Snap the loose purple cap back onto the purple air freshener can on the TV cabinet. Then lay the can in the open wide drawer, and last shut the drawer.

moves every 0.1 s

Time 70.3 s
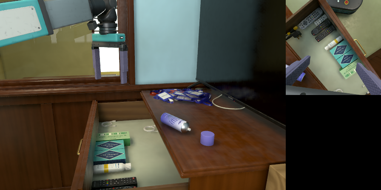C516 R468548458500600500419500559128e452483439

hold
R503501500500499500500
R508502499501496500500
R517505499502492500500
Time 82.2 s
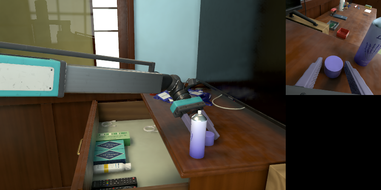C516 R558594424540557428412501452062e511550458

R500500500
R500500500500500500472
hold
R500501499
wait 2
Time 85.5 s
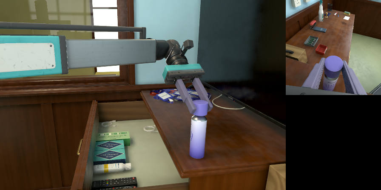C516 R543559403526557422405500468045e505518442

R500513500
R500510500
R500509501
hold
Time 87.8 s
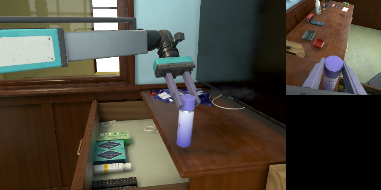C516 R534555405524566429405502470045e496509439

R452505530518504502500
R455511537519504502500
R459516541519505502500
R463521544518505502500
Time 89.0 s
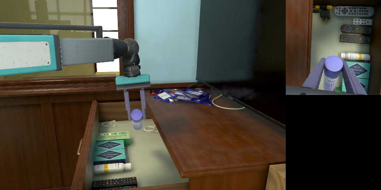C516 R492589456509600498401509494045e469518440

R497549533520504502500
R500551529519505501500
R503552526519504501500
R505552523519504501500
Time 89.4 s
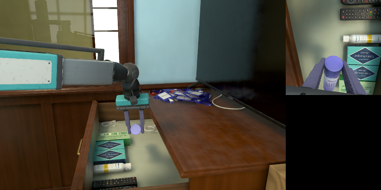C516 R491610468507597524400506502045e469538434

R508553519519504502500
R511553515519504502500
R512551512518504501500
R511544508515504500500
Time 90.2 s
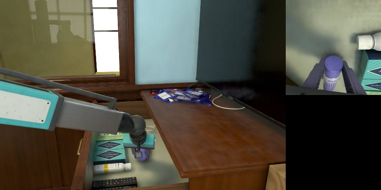C516 R497644477507582557401500511045e475576423

R500506500501500500514
R500503500501500500513
hold
hold
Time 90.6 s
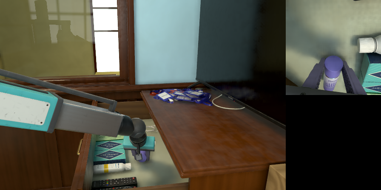C516 R497645477507582557401500511053e475577422

hold
hold
hold
hold
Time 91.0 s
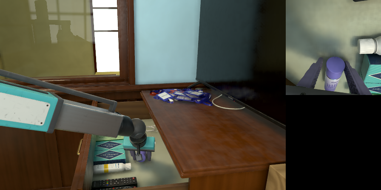C516 R497645477507582557401500511058e475578422

hold
R499494500
R499487500
R497476500499500500500
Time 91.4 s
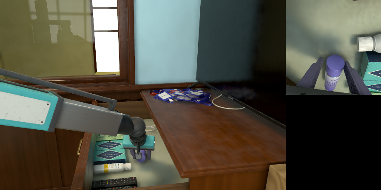C516 R497643477507582557401500511058e474576422

R495466501498500499500
R489459501496499498500
R482457501494498498500
R474458501492498497500
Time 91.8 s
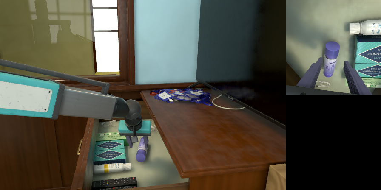C516 R492627477508585553401503510058e469560424

R467460502491498496460
R462463503491497496460
R459466504491497496460
R457469506491497496500
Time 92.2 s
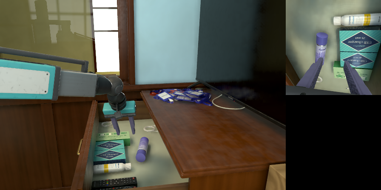C516 R477611478512590542401510505058e452542431

R455472506491498497500
R453476506491498497460
R452479507491497496478
R450484508491497496500
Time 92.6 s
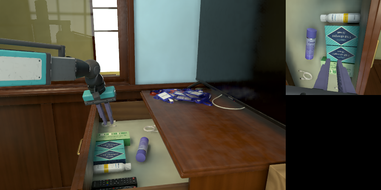C516 R457600480516594530401517500018e433531438

R449490508491497497500
R449498508491497497500
R451508507491497496500
R457521506491498496500
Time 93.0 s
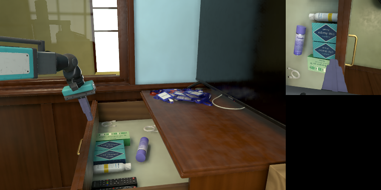C516 R436599483521596518403523494000e412529447

R465533505491498497500
R477540504491497497500
R487542502492497497500
R495534501494498498500
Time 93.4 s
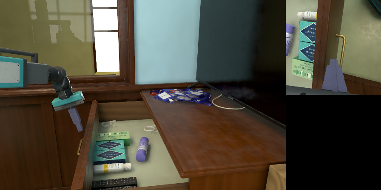C516 R425615485526596507405527487000e400542456

R499523500
R500511500499500500500
R500504499499500500500
R500500500
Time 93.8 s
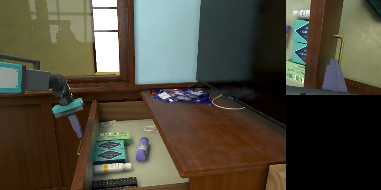C516 R425621485527596504405527486000e400547459

hold
hold
R502499500
R506499501
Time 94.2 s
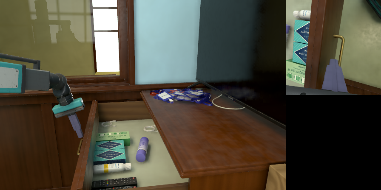C516 R426621485527596504405527486000e400547459

R512500502501500500500
R517500502
R525500503501500498500
R535500505501500496500
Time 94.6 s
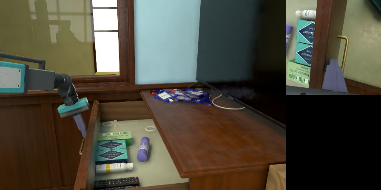C516 R432621486527596504405528486000e405547459

R545500507501500494500
R549500507501500493500
R551499507501500492500
R551499507501500491500
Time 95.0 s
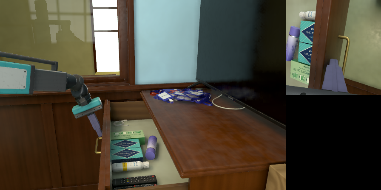C516 R451621488535594505407535486000e416549462

R551499507502500491500
R551499507502500491500
R551499507501500491500
R551499507501500491500
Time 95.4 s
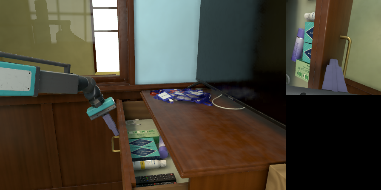C516 R470621491544589507412545486000e427552464

R551498507501500492500
R551498507501500492500
R551498507501500493500
R550498507501500494500
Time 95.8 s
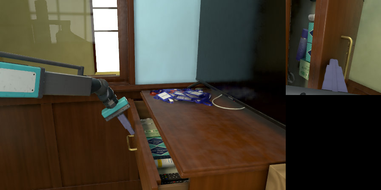C516 R488621494551586508415552487000e439555467

R548498507
R544498507501500497500
R538498506
R531498505
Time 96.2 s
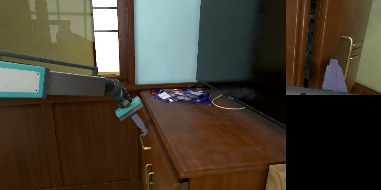C516 R504621496552585508416553487000e453556470

R525498504
R520498503
R516498502
R512498502
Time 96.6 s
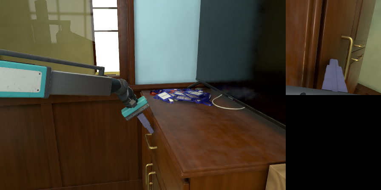C516 R509621497552585508416553487000e459556472

hold
hold
hold
hold
R503496501
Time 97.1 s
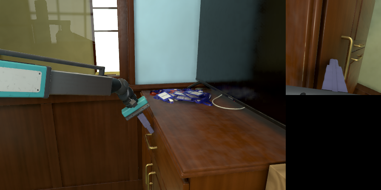C516 R509621497552585508416553487000e460556472

R495494499
R480489497
R465485495500500499540
R460480495500500499540
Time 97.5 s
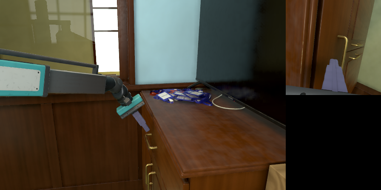C516 R504618496553584509417554487000e452553470

R460475495500500500540
R463471494500500500540
R469471495500500500540
R478478497500500500540
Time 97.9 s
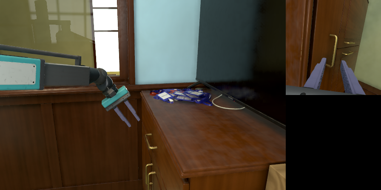C516 R487606494554584509417555487048e437543466

R487485499500500500530
R494493500
hold
hold
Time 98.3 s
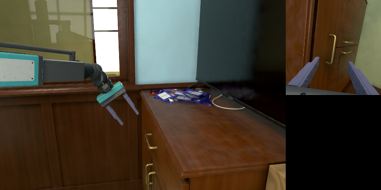C516 R483602493554584509417555487078e434539465

hold
hold
hold
hold
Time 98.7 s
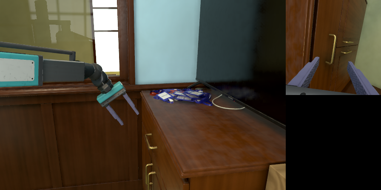C516 R483602493554584509417555487078e434539465

hold
hold
hold
hold
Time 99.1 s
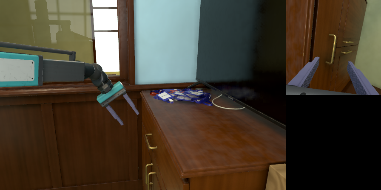C516 R483602493554584509417555487078e434539465

done
